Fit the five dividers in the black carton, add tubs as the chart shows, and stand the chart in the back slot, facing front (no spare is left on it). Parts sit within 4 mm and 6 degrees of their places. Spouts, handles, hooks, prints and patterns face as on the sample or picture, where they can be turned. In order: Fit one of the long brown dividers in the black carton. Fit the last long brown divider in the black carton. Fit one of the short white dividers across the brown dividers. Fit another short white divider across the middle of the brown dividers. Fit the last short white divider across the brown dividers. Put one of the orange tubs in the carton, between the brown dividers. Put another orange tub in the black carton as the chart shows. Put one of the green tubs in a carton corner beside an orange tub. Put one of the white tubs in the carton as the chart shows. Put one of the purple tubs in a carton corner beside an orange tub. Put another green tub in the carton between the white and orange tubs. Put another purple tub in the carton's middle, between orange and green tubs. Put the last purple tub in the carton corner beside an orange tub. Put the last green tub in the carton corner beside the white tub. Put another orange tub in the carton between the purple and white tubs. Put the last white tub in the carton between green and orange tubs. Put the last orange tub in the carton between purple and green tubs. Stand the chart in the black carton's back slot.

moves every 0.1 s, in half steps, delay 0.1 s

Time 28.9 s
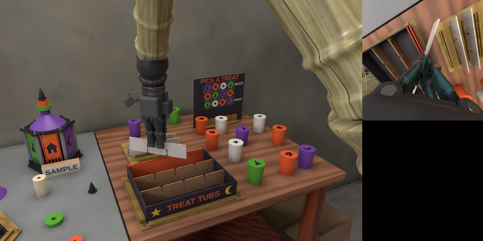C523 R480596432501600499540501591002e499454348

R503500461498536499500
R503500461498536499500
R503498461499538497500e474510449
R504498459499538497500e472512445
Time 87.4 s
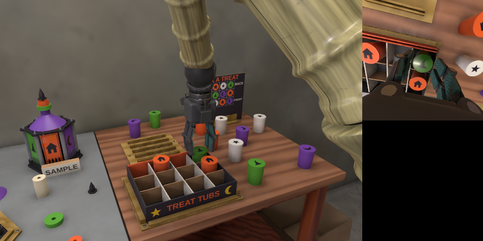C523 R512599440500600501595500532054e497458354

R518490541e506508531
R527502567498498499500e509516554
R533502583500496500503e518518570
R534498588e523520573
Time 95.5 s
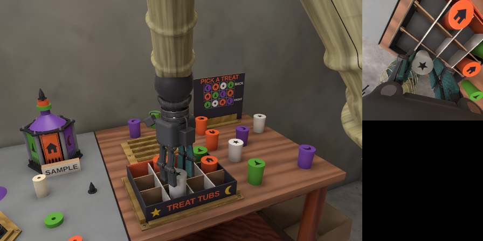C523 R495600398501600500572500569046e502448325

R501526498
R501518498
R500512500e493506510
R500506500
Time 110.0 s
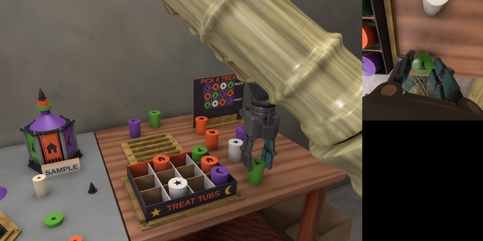C523 R552607423500600500599500516046e481475359

hold
hold
hold
Re509490501
Re529468503
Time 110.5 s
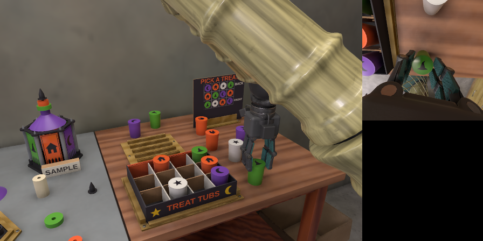C523 R552607423500600500599500516046e482474360

Re546454507
Re552450509
Re554452510
Re553456507
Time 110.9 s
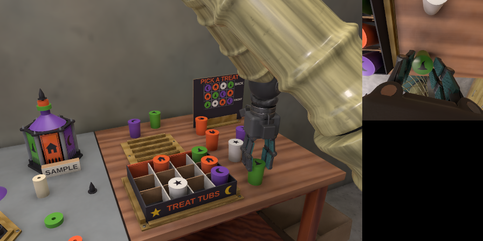C523 R552607423500600500599500516046e493464362

Re553458507
Re554460510
R498498499e554462510
Re552466509
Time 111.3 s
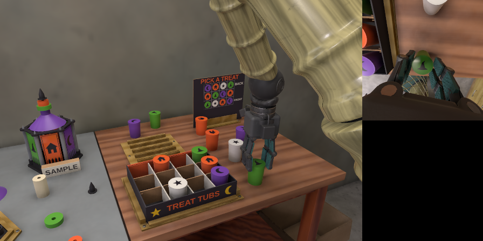C523 R552607423500600500599500516046e505456364

Re552470509
Re550472508
R501498498e549474509
R501490498e536478500
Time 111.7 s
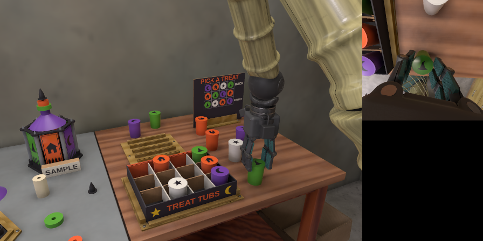C523 R552607423500600500599500516046e516449366

R500472500e510484475
R498450499e486488449
R497428498
R486418495
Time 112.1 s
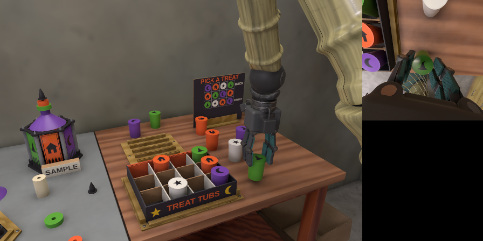C523 R552599423500600500599500516046e516446356

R458428491
R429450488e444512416
R408478486e437522428
R399496482e457518442
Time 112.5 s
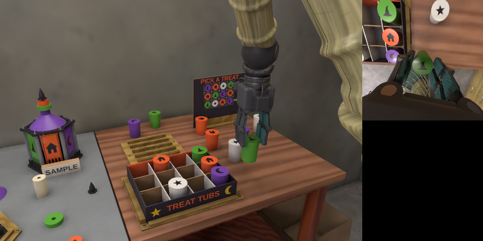C523 R541585421500600501599500516046e504447337

R398502479499502502500e472512449
R397500481e469516450
R396500482e464524449
R396502482e462528450
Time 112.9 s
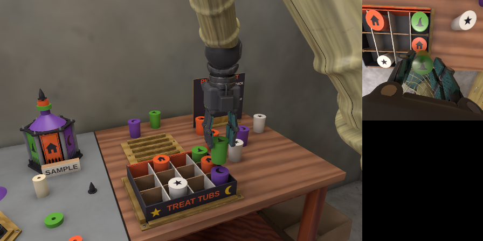C523 R518585417500600500599499515046e496452324

R396500482e467526453
R401504481499500502500e491506474
R415512483e506496495
R436520491e513488513
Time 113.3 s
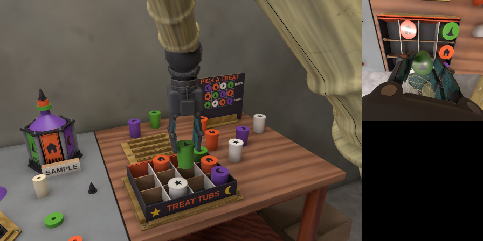C523 R496586413501600500599499515046e491456317

R465526495e517486528
R489524498e513490528
R500512500
hold
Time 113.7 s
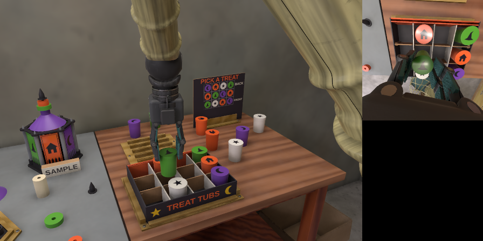C523 R489591412500600500599500515046e493454321

hold
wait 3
R501500498
hold
hold
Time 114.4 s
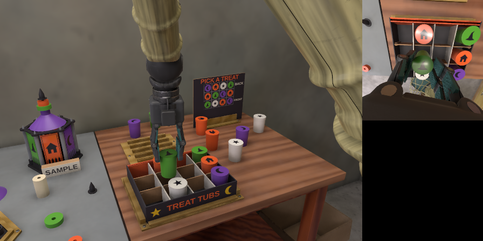C523 R489591412500600500599500515046e493454322

R501518503
R501538503
R501546503503502499500
R500542500
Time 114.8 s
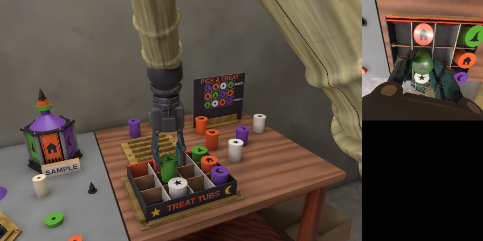C523 R489598413500600501599500515046e491456326

R499534497500500500500
R501526498
R500518500
R500510500
